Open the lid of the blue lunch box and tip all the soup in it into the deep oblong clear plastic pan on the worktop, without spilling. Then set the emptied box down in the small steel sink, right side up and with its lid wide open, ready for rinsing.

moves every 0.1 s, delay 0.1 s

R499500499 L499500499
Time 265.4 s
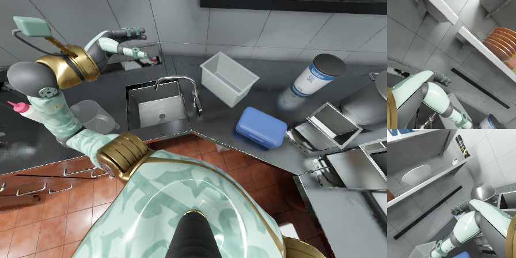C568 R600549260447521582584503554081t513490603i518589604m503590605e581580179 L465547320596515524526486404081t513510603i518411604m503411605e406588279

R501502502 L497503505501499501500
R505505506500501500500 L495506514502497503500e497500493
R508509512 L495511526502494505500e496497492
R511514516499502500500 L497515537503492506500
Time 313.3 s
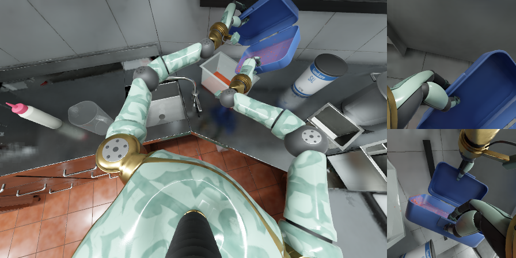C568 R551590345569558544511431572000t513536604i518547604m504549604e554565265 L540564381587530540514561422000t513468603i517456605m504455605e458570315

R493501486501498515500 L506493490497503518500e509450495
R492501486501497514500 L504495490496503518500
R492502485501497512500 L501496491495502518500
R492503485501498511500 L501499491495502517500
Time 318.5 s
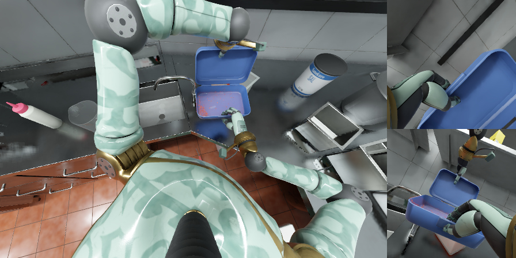C568 R523610306466574558516444581003t513533604i518548605m504550604e584585238 L516577352499598519506519402000t514468604i518456605m503455605e468525295

R492503498t500489499i500510500m500509500 L490504498499499500500e499500501
R492502497499498500500t500484500i500510501m500509501 L489505499498499500500t500488496
R493501495t500487500m499506501 L489505498498499500500
R494497492499499500500t500494500 L487506498498498500500
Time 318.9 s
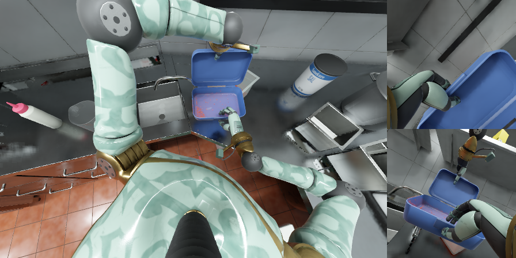C568 R521611306465575556514445582021t513524604i518557605m504558605e583586239 L513579352499598518507518402000t513468604i518456605m503455605e466524295

R494494489499498500500 L486506498
R493491487499498500500 L483507498498498500500
R496488486498498500500 L479509498498497500500
R511487494497502497500 L478510498498497500500
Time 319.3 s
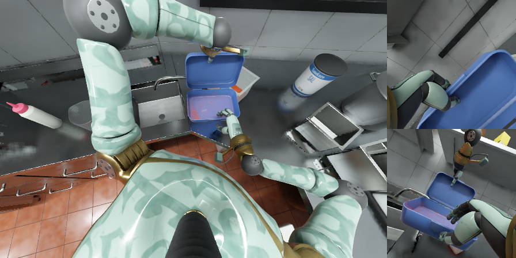C568 R518609302464576554512446583029t513518604i518560606m503560605e583585240 L506583352499599516509516402000t513468604i518456605m503455605e462524295

R529487504495507494500e511477491 L476511498498497501500
R538489509494509492500e512475488 L469514497498496501500
R540493509494509492500e510478487 L461517496497495500500
R539497508494509492500 L457518495497495500500
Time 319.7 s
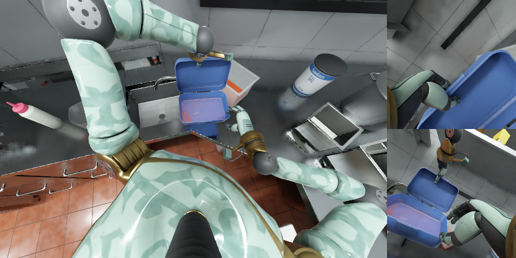C568 R529604303473582551515451586029t513518604i518560606m503560605e588576237 L495588352497599514514514402000t513468604i518456605m503455605e456524296

R539500508494509491500 L455517494498496501500
R539502508495509491500 L454516493498496501500
R540504508495509492500 L454515492498496500500
R540506508494509492500 L455513491499496500500
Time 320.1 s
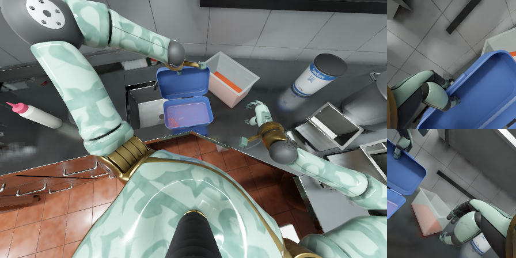C568 R547603307490588546520457588029t513518604i518560606m503560605e590569232 L476596350496599511520511403000t513468604i518456605m503455605e442525295

R538508507495509492500 L456512489500496501500
R531508505496507493500 L461511489500497501500e491495488
R524507503497505495500e500503502 L466509490e517480486
R520507502497505496500 L465507489500498501500e526478488
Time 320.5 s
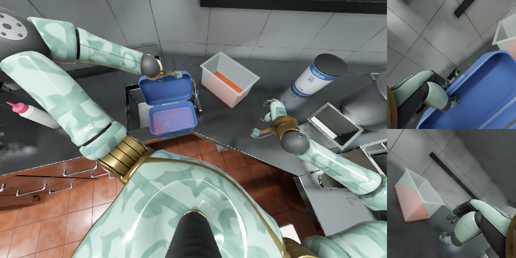C568 R563607311505592539526461588029t513518604i518560606m503560605e591566230 L458602346496599511525511404000t513468604i518457605m503455605e431527290

R517506501498504497500 L461507487500497500500e521486491
R511504500499502498500 L456509486500497500500e512493496
R504502499 L453510486500497500500e505498500
L452509486500497500500e500502502
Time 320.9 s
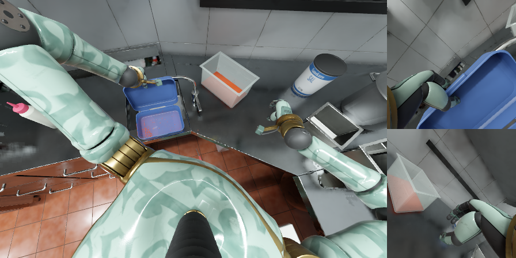C568 R570610312511593536529463588029t513518604i518560606m503560605e591567231 L440606341496599511528512405000t513468604i518457605m503455605e437520285

L453507488500496501500e497504504
L457501492502493501500e498503504
L464491496504489500500e505501503
L472484501505487499500e510497502
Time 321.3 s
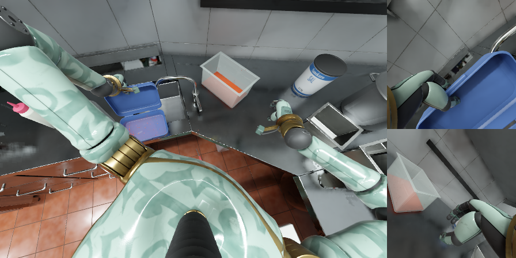C568 R571610312512593536529463588029t513518604i518560606m503560605e592567231 L421610337496599513535514407000t513468604i518457605m503455605e435521284

L479482507505487499500e512498505
L483486515504490500500e510502511
L486496522501497501500e503509516
L489503526498502500500e495514518
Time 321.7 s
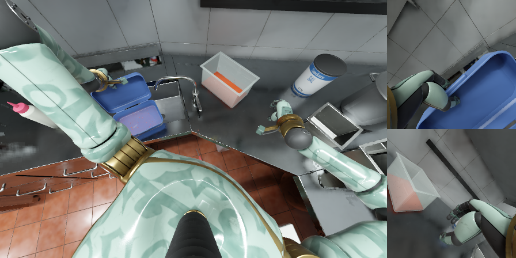C568 R571610312512593536529463588029t513518604i518560606m503560605e591567231 L410603341494598519550520416000t513468604i518457605m503455605e438520286

L490506527497504500500
L492507527498505501500
L494507526498506501500
L497507525497506500500
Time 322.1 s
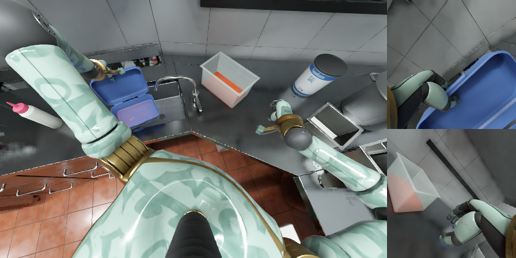C568 R571610312512593536529463588029t513518604i518560606m503560605e592567230 L406606353494598516546518413000t513468604i518457605m503455605e435526292

L500507525497506500500
L505507525498506500500
L511506523499507500500
L516505520499507500500
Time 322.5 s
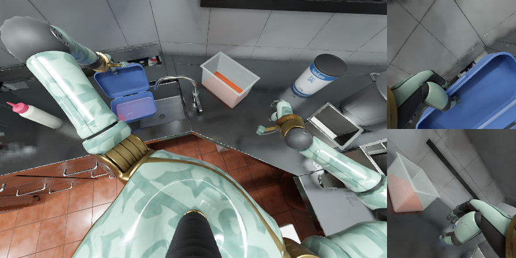C568 R571610312512593536529463588029t513518604i518560606m503560605e592567230 L406610365494599513538514409000t513468604i518457605m503455605e431535298

L519504518499506499500
L520503516499506499500
L521503514499506499500
L521502511499506499500
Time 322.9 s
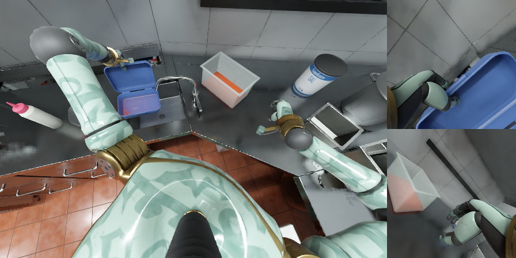C568 R571610312512593536529463588029t513518604i518560606m503560605e592567230 L413613374496599512529513405000t513468604i518457605m503455605e432540302

L518500506500505499500
L512499502500503500500
L506499499
hold
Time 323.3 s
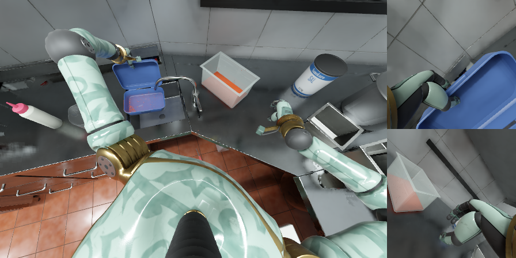C568 R571610312512593536529463588029t513518604i518560606m503560605e591567229 L420614378497599512522512403000t513468604i518457605m503455605e434542305

hold
hold
Lt502488496m501506497
R501500498
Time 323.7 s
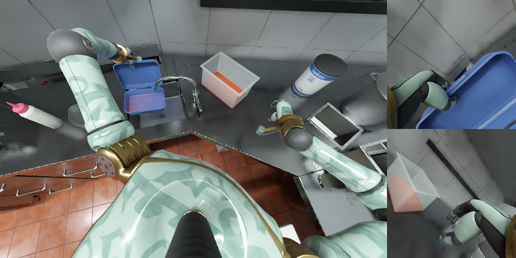C568 R571610312512593536529463588029t513518604i518560606m503560605e591567230 L420614379497599512522512403000t513468604i518457605m503455605e434543305

R502501498 L503498496
L503497496
R501500497 L502497496
hold
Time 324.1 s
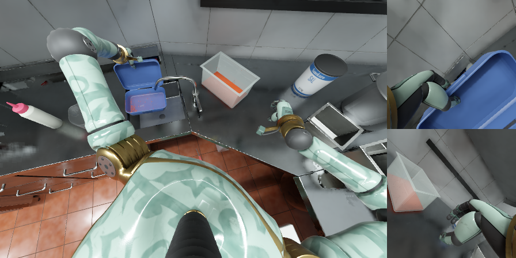C568 R571610312512593536529463588029t513518604i518560606m503560605e592567229 L421614378497599512522512403000t514468604i518457605m504455605e435542305

hold
hold
L500505503499499499500
L500512509
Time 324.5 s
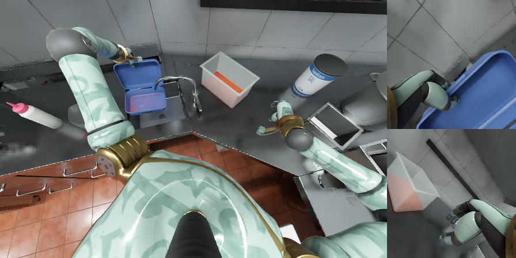C568 R571610312512593536529463588029t513518604i518560606m503560605e592567229 L421614378497599512522512403000t514468604i518457605m504455605e435542305

L500522513500498499500
L500529513
L500534507501499498500
L499534498502501497500
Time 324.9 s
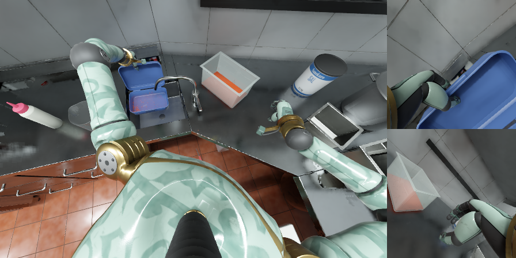C568 R571610312512593536529463588029t513518604i518560606m503560605e592567229 L421623384498599511525512404000t514468604i518457605m504455605e435553310

L500531485504503495500
L501527475506506494500
L503524471507507493500
L503522472507506494500
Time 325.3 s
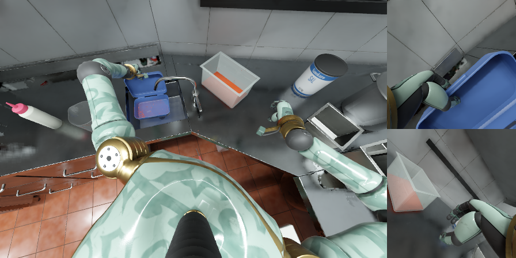C568 R571610311512593536529463588029t513518604i518560606m503560605e592567229 L420638380505598517521516404000t514468604i518457605m504455605e428563308

L503521476504504497500
L502521482
L503521487498500501500
L504520490496499502500
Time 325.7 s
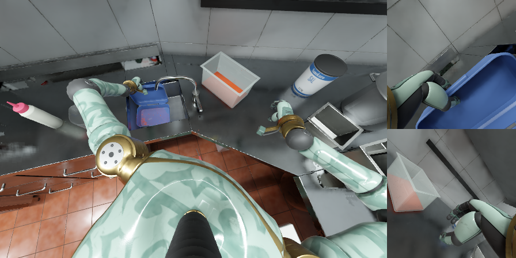C568 R572610312512593536529463588029t513518604i518560606m503560605e592567230 L422649372510596524516522404000t513468604i518457605m504455605e420571303

L504516493495498503500
L503513494495498504500
L503512495495498504500
L502511496495498505500
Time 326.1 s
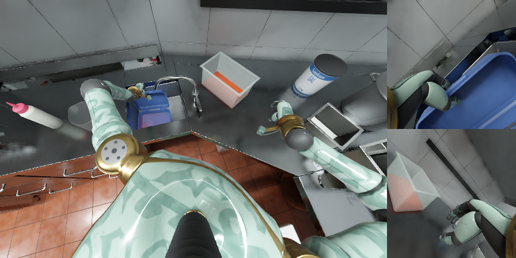C568 R571610312512593535529463588029t513518604i518560606m503560605e592567229 L422657369505598519517518403000t513468604i518457605m504455605e425574306

L502509497495497504500
L502506498496498503500
L502503498497499502500
hold
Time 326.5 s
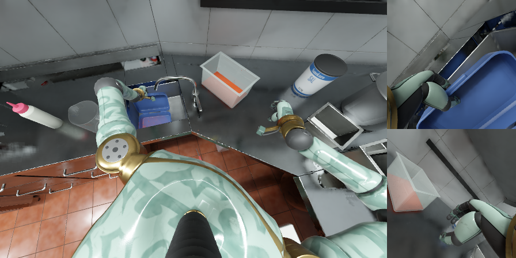C568 R571610312512593536529463588029t513518604i518560606m503560605e592567230 L423662369499599513520513403000t513468604i518457605m504455605e431576310

hold
L500500498
L500501498500500501500t502490496i498512494m500504498
L501500497t501497499i499504498m500501499
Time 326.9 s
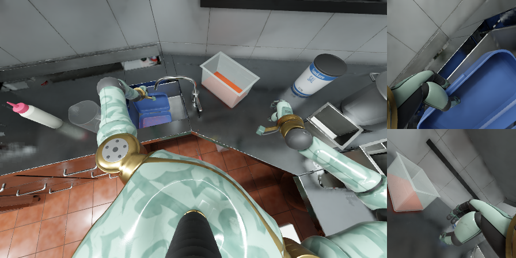C568 R571610312512593536529463588029t513518604i518560606m503560605e591567230 L422662369498599512520512403000t514468604i518457605m504455605e432577310

Lt500501500i501499500m500499500
L501499496t501502500i503498500m500498500
Lt501503500i501497500m500497500
L500498496t501504500i501496500m500496500
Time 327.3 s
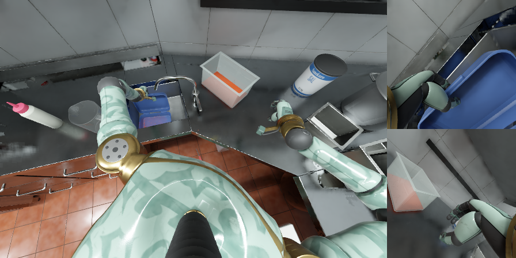C568 R571610312512593536529463588029t513518604i518560606m503560605e591567230 L423662368497599512520512403003t513470604i517455605m504453605e432576310

L500498496t500512501i501485500m500487500
L501498496t499519501i500479500m500480500
L501498496t499515500m499484500
hold
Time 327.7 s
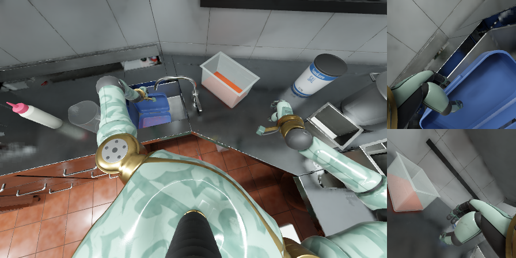C568 R571610312512593536529463588029t513518604i518560606m503560605e591567230 L423662367497599512520512403027t513481605i518441605m504441605e432575310

L500498497t500503500
L498496496500503500500m500499500
L495493496501507500500
L491489496501511499500
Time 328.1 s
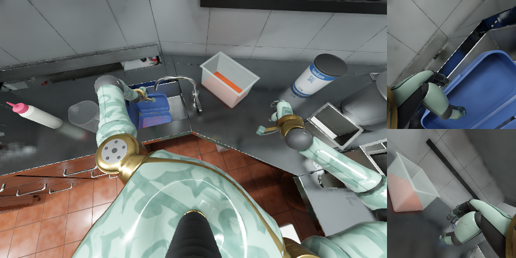C568 R571610312512593536529463588029t513518604i518560606m503560605e591567230 L422662366498599511518512402045t513490604i518432605m503432605e431575310

L488486495500513500500
L487483495500511501500
L489480496500508500500
L491477497500505500500
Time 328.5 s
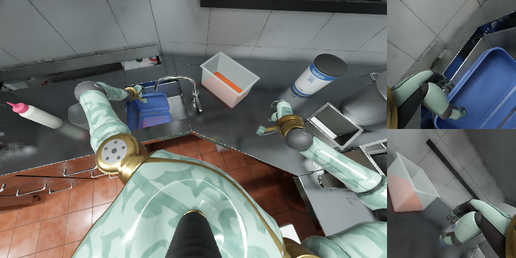C568 R571610312512593536529463588029t513518604i518560606m503560605e592567230 L418656366500599512502512401045t513490605i518432605m504432605e420573303

L493475497500504500500
L498478497
L499481497499500500500
L499481497498499500500
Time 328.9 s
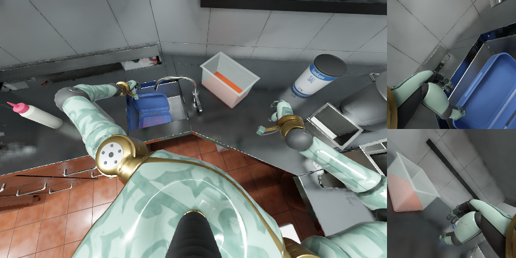C568 R571611312512593536529463588029t513518604i518560606m503560605e592568230 L414648365501599512496512401045t513490605i518432605m504432605e413571296

L499482497498499500500
L499481497498499501500
L499472497497498501500
Re500511501 L499462496496497500500e506465503
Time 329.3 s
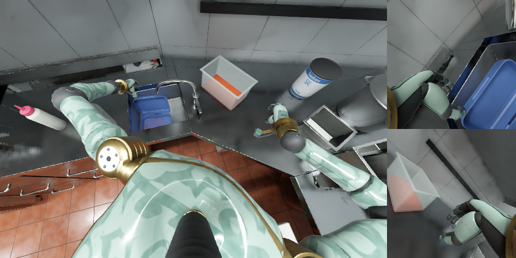C568 R571616312512593536529463588029t513518604i518560606m503560605e591571230 L413646365501600508497508400045t513490605i518432605m504432605e412570295

L497462496498495501500e521448514
Re499504503 L482453496499491504500e521442509
L476458495
L491483495500496501500
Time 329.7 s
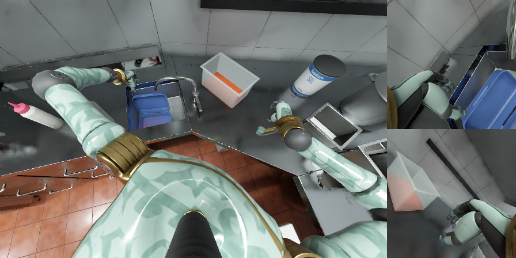C568 R572610312512593535529463588029t513518604i518560606m503560605e592568229 L415629365501600503500503400045t513490605i518432605m504432605e416553296

hold
L499500498500500500500
hold
hold
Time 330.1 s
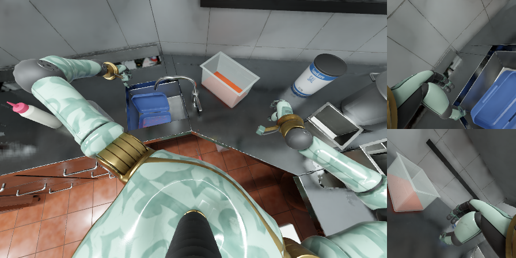C568 R571610312512593536529463588029t513518604i518560606m503560605e592567230 L412625365500600503503503400045t513490605i518432605m504432605e416550295

L501499497
hold
hold
hold
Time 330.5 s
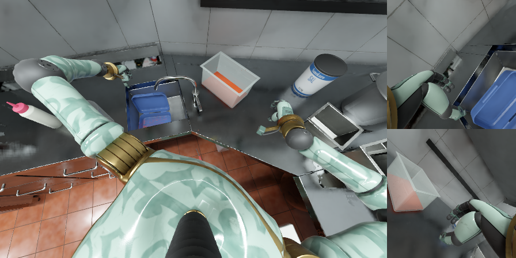C568 R571610312512593536529463588029t513518604i518560606m503560605e592567230 L412625364500600503503503400045t513490605i518432605m504432605e416550295

hold
hold
hold
hold
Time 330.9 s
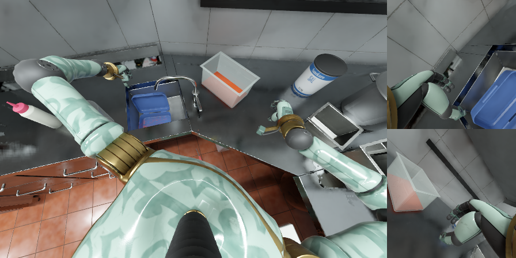C568 R571610312512593536529463588029t513518604i518560606m503560605e592567230 L412625364500600503503503400045t513490605i518432605m504432605e416550295

hold
hold
hold
hold
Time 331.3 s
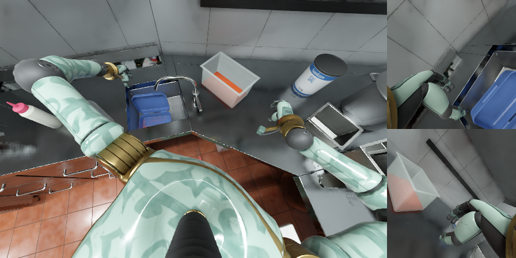C568 R571610312512593536529463588029t513518604i518560606m503560605e592567230 L412625364500600503503503400045t513490605i518432605m504432605e416550295

done
